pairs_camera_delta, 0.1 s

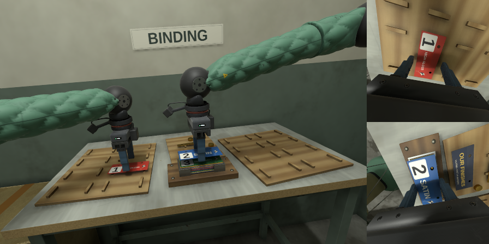R 49 93 534, 7 95 31, -12 -30 95, 55. L -185 132 585, 7 95 30, -9 -30 95, 69. Camera 331, -7 -95 -30

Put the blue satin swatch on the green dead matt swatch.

R: position x=+0 y=+8 z=+2 grip=-3 | L: position x=+0 y=+10 z=+3
